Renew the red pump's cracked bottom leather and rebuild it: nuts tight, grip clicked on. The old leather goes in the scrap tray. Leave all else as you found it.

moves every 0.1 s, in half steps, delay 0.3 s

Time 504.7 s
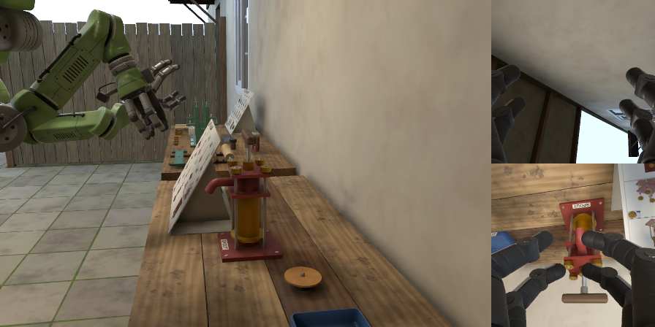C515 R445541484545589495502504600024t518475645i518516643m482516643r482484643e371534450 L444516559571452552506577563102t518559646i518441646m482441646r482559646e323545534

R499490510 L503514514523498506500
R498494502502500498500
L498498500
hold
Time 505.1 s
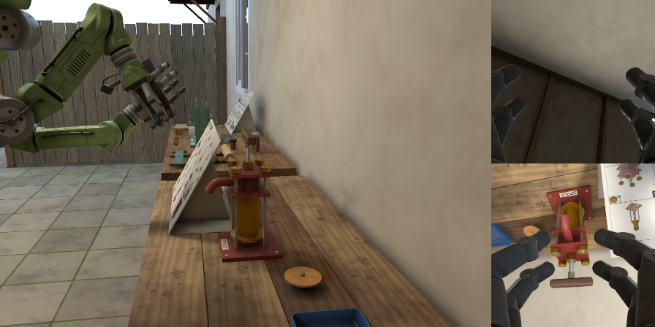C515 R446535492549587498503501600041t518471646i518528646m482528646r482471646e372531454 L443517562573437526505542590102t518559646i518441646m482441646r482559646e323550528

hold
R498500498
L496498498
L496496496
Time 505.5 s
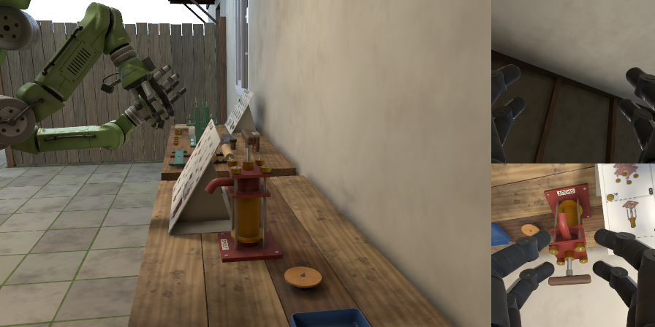C515 R446535492550587498503500600041t518471646i518529646m482529646r482471646e372531454 L444517562573437525504541591102t518559646i518441646m482441646r482559646e323550528

hold
L496498498
hold
hold
L500498498
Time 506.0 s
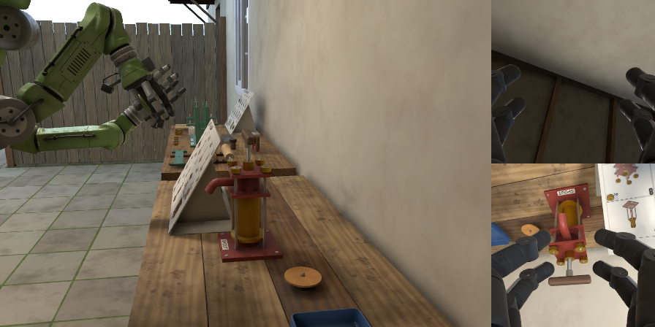C515 R446535492550587498503500600041t518471646i518529646m482529646r482471646e372531454 L443517562573437525504541591102t518559646i518441646m482441646r482559646e323550528

L504498496500500502500
L511498493500502506500
L521498490503502510500
L531498485503504516500
L541498481504504520500e512504505
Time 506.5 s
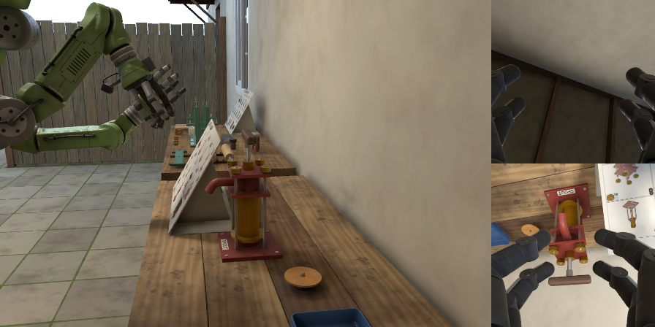C515 R446535492550587498503500600041t518471646i518529646m482529646r482471646e372531454 L444517562574437525504541591102t518559646i518441646m482441646r482559646e323550528

Re500500500 L544498478506506524500e514508505
L548500476506506528500e516506505
L550500476507506532500
L548504472507504536500
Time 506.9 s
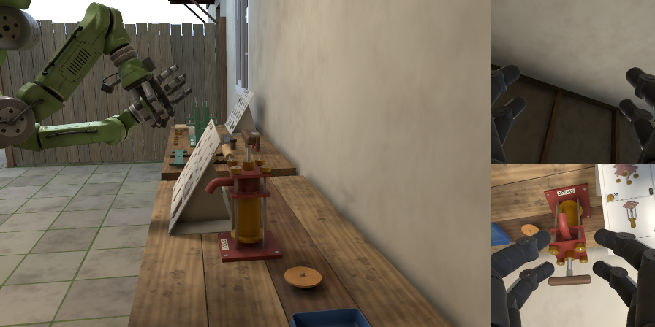C515 R446535492550587498503500600041t518471646i518529646m482529646r482471646e372531454 L452517559581446522502539592102t518559646i518441646m482441646r482559646e326551529

L544506472507504538500
L538508473507504540500
L532510475507502542500
L524510476509500541500
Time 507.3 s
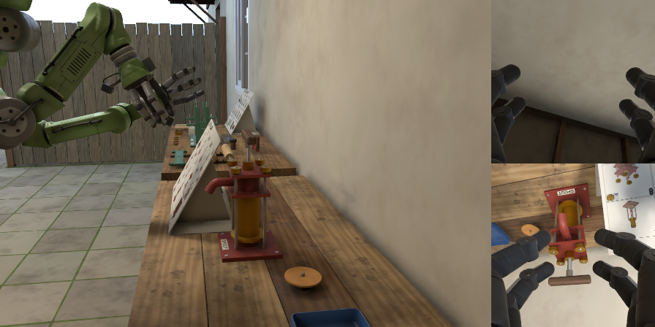C515 R446535492550587498503500600041t518471646i518529646m482529646r482471646e372531454 L462518555591462517497535594102t518559646i518441646m482441646r482559646e329550530

L515510481509498541500
L505512486509498541500
L495512490507496540500
L488508495509494537500
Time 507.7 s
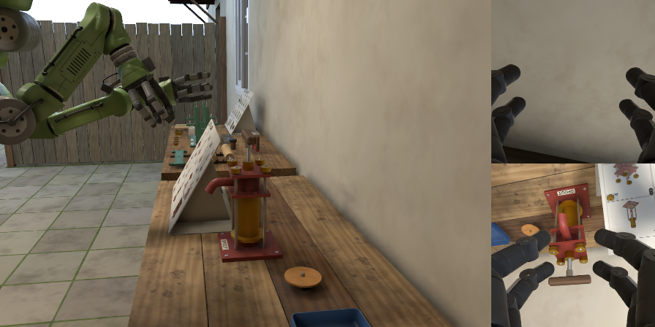C515 R446535492550587498503500600041t518471646i518529646m482529646r482471646e372531454 L469521550598488514489528595102t518559646i518441646m482441646r482559646e333546531

L482506497509494533500
L478504502509494531500
L474502504508492529500
L474500504508492525500
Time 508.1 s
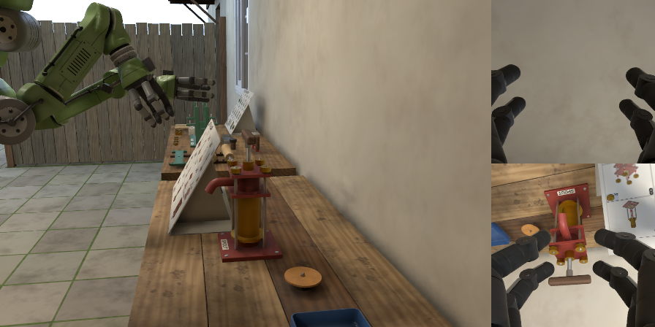C515 R446535492550587498503500600041t518471646i518529646m482529646r482471646e372531454 L469525548597517518479516596102t518559646i518441646m482441646r482559646e336540532

L474498506508492521500
L478498506507494515500
L480498506505496512500
L484500503503496510500
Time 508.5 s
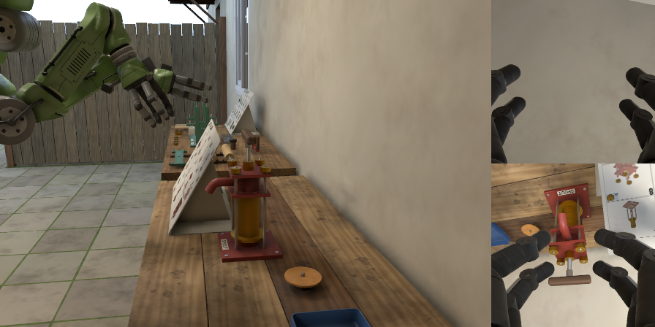C515 R446535492550587498503500600041t518471646i518529646m482529646r482471646e372531454 L464526549591534524472506596102t518559646i518441646m482441646r482559646e337537532

hold
hold
hold
hold
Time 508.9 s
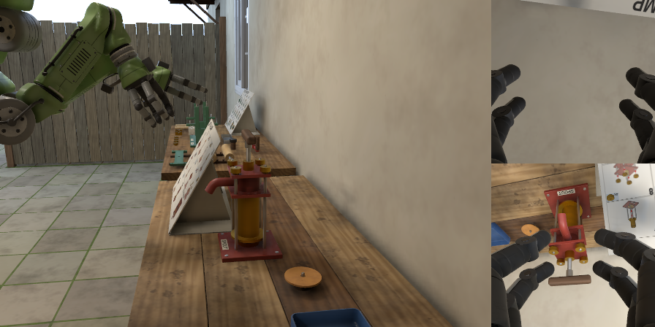C515 R446535492550587498503500600041t518471646i518529646m482529646r482471646e372531454 L461526550587540528469501595102t518559646i518441646m482441646r482559646e337535532

hold
B503495503
B509485511
L500498496 B517472520
B525461528
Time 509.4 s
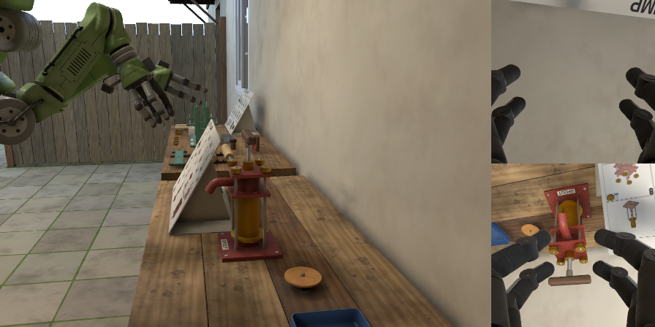C515 R446535492550587498503500600041t518471646i518529646m482529646r482471646e373531453 L461526551587541529468500595102t518559646i518441646m482441646r482559646e337535532

B530453533
B532450536
B531452535
L498500506500500500500 B527459530
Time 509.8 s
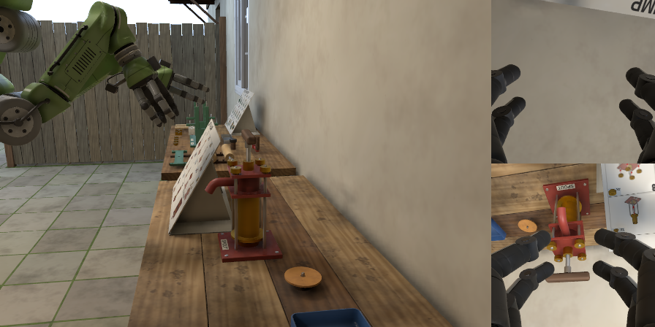C515 R453535489550587501497500600041t518471646i518529646m482529646r482471646e385532443 L464526548585540534463501593102t518559646i518441646m482441646r482559646e345535519

B520469522
L487498511 B511482513
hold
hold
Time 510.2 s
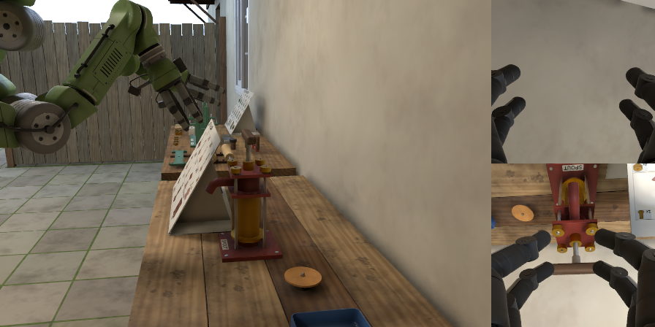C515 R467535482549587506488499599041t518471646i518529646m482529646r482471646e399531435 L473526542581541541455499589102t518559646i518441646m482441646r482559646e353535507

hold
hold
hold
hold
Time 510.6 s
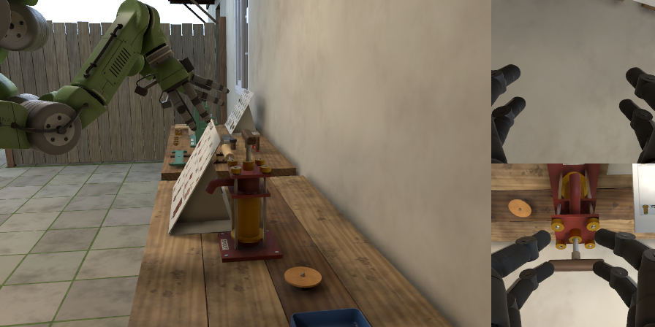C515 R469535483549587507486500599041t518471646i518529646m482529646r482471646e403531432 L474526542581541543453500588102t518559646i518441646m482441646r482559646e355535503

hold
hold
hold
hold
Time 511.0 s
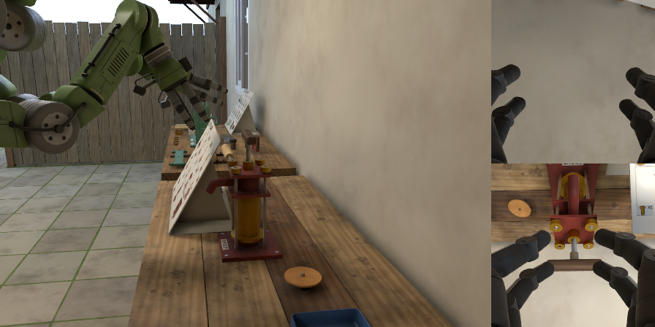C515 R469535483549587507486500599041t518471646i518529646m482529646r482471646e403531432 L474526543581541543453500588102t518559646i518441646m482441646r482559646e355535503

R522498498499500508500
R555496497498500520500
R583496496495500528500
R599496495495500534500
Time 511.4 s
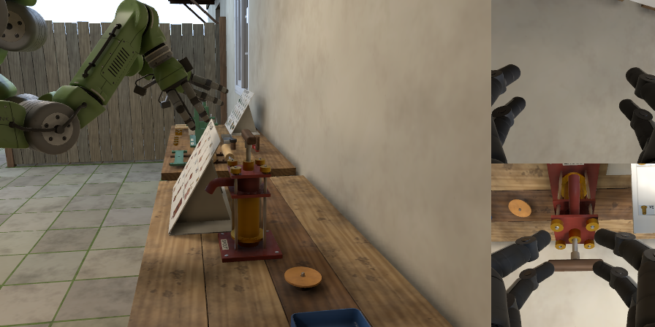C515 R469535483549587507486500599041t518471646i518529646m482529646r482471646e403531432 L473526542581541543453500588102t518559646i518441646m482441646r482559646e355535503

R609496496497500536500
R611494496497500534500
R609496494497500528500
R605500496498500524500
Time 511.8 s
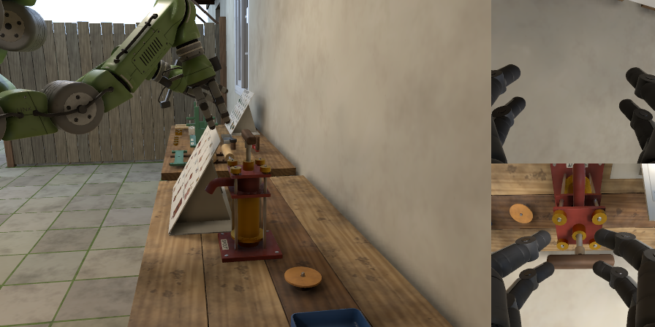C515 R484535482532595504486501599041t518471646i518529647m482529647r482471646e417521438 L474526542581541543453500588102t518559646i518441646m482441646r482559646e355535503

R597512493500506522500
R587524490500514518500
R559540487501526510500
R527552486502534502500
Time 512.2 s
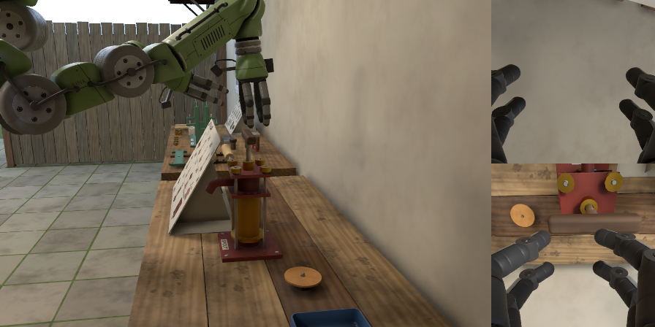C515 R509536482507600500487501599041t518471646i518529647m482529647r482471646e446502445 L474526543581541543453500588102t518559646i518441646m482441646r482559646e355535503

R505558486502534496500
R499556486502532496500
R497546488500528498500
R499540492500522500500
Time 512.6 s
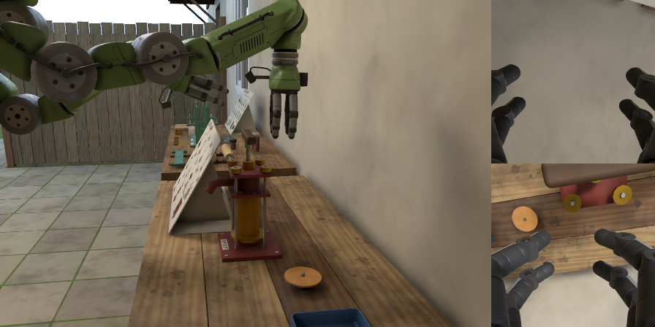C515 R520543480499600499503501600041t518471646i518529647m482529647r482471646e454502445 L474526542581541543453500588102t518559646i518441646m482441646r482559646e355535503

R499536494500516498500
R497536492500516498500
R495534491500514500500
R497528494500514500500
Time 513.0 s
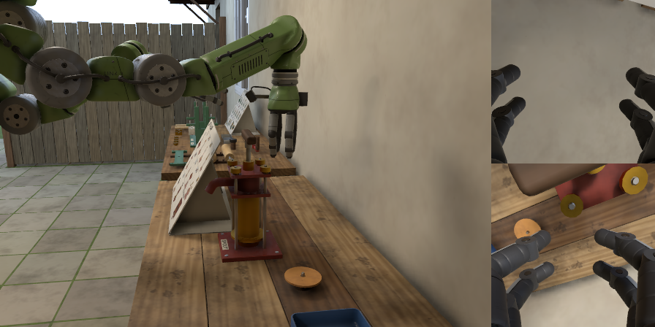C515 R520553478499600499523501597041t518471646i518529647m482529647r482471646e454511444 L474526542581541543453500588102t518559646i518441646m482441646r482559646e355535503

R496518496
R496506498
hold
hold
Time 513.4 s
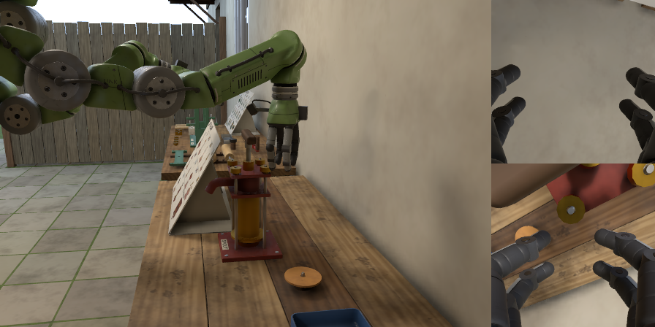C515 R520561476500600499534501594041t518471646i518529647m482529647r482471646e453517443 L474526542581541543453500588102t518559646i518441646m482441646r482559646e355535503

hold
hold
R496498498
R494496495
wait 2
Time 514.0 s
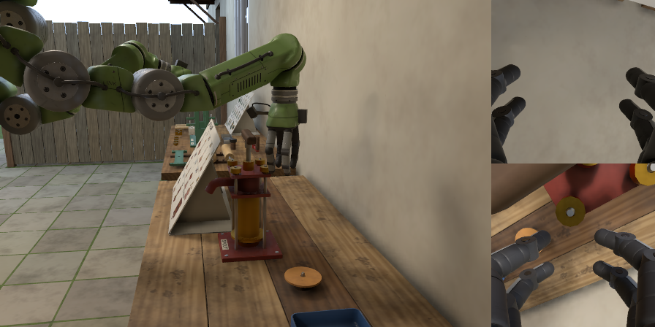C515 R520562476500600499534501594041t518471646i518529647m482529647r482471646e452517443 L474526542581541543453500588102t518559646i518441646m482441646r482559646e355535503

hold
R486502503t500505500i500495500m500495500r500505500
R473506508502500500500t500510500i500490500m500490500r500510500
R469506509t500512500i500488500m500488500r500512500
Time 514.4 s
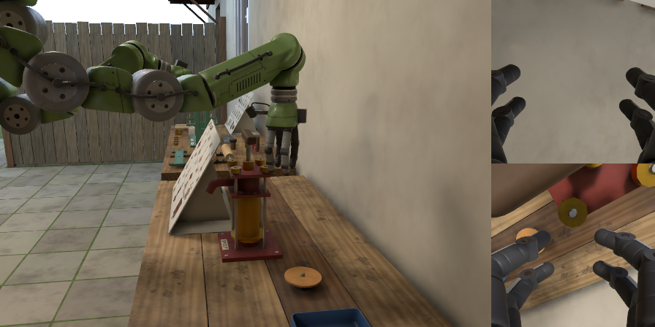C515 R519562476500600499534501594041t518471646i518529647m482529647r482471646e452517443 L474526542581541543453500588102t518559646i518441646m482441646r482559646e355535503

R473504506t500512500i500488500m500488500r500512500
R484502503t500504499i500493498m500493498r500507498
Rt500517491i500473487m500476488r500524488
Rt500530482i500456471m500462474r500538474
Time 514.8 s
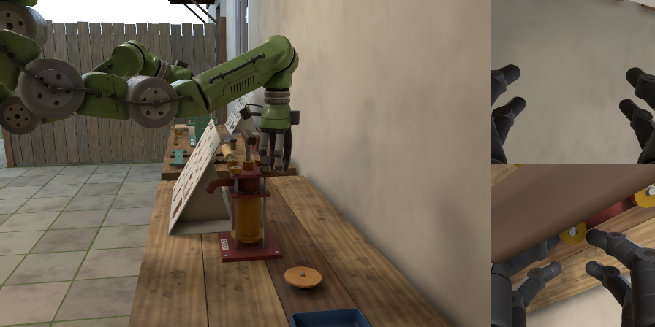C515 R514563478500600500534500594021t518482647i518520647m482517647r482483647e449521443 L474526542581541543453500588102t518559646i518441646m482441646r482559646e355535503

Rt500535477i500450463m500462470r500538470
Rm500466474r500534474
Rt501536477i500450463m500465473r500535473
Rt501536478r500535474
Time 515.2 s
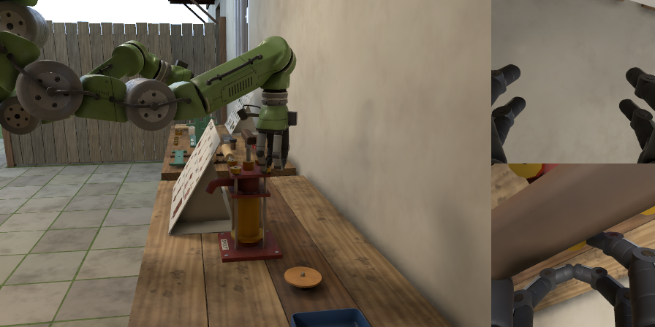C515 R514563478500600500534500594018t518484645i518518646m482505640r482495640e448522443 L474526542581541543453500588102t518559646i518441646m482441646r482559646e355535503

R496496502500498500500
R496496504500488500500
R495496506500476500500
R495496506500468500500
R495496506500466500500
R495496508500464500500
